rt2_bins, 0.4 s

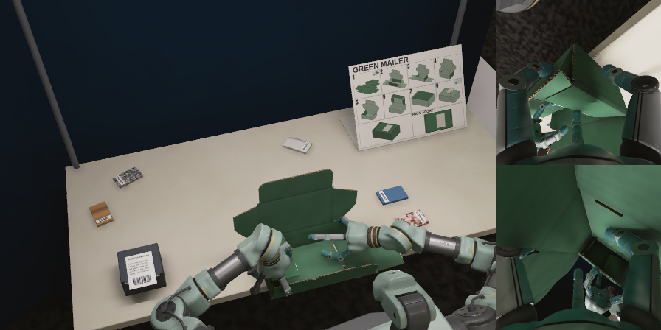R 552 -120 60, 60 70 -39, -79 59 -17, 95, tips 0 -58 147, 46 26 147, -49 28 146. L 476 56 66, 19 -20 -96, 38 92 -12, 97, tips 0 48 147, 45 -24 147, -59 -38 143. Base. Camera -369 395 1409, 67 -22 -70, -35 -93 -4

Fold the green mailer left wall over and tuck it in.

0 128 128 128 128 128 128 37 128 128 128 128 128 128 128 128 128 127 128 128 128 129 129 110 128 128 128 124 127 128 135 134 125 128 128 128
